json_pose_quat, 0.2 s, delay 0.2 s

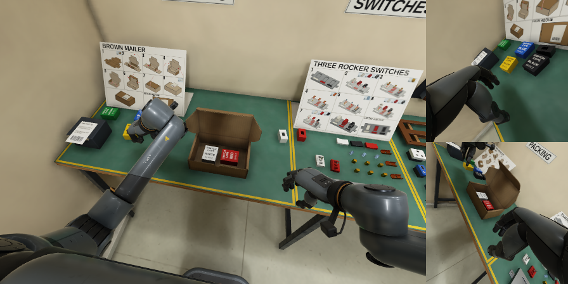R 386 -177 981, 5 6 -100, 83 55 7, 33, tips 17 22 124, 26 71 124, 6 71 125, -15 72 121. L 535 336 932, -1 -1 -100, -24 -97 1, 69, tips 16 -4 124, 27 -89 125, 6 -89 124, -13 -40 66. Base. Head 10 52. Camera 124 13 1513, 61 11 -79, 17 -98 0
{"right": {"position": [0.386, -0.177, 0.981], "rotation": [0.008, 0.475, 0.879, 0.038], "gripper": 0.033, "thumb": [0.017, 0.022, 0.124], "index": [0.026, 0.071, 0.124], "middle": [0.006, 0.071, 0.125], "ring": [-0.015, 0.072, 0.121]}, "left": {"position": [0.535, 0.336, 0.932], "rotation": [0.004, 0.993, -0.120, -0.007], "gripper": 0.069, "thumb": [0.016, -0.004, 0.124], "index": [0.027, -0.089, 0.125], "middle": [0.006, -0.089, 0.124], "ring": [-0.013, -0.040, 0.066]}, "base": [0.000, 0.000, 0.000], "head": [0.175, 0.907]}

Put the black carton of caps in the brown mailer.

{"right": {"thumb": [0.016, 0.022, 0.123], "index": [0.025, 0.072, 0.125]}, "left": {"position": [0.542, 0.383, 0.927], "rotation": [0.003, 1.000, -0.021, -0.008], "thumb": [0.017, -0.004, 0.124], "index": [0.028, -0.088, 0.124]}}
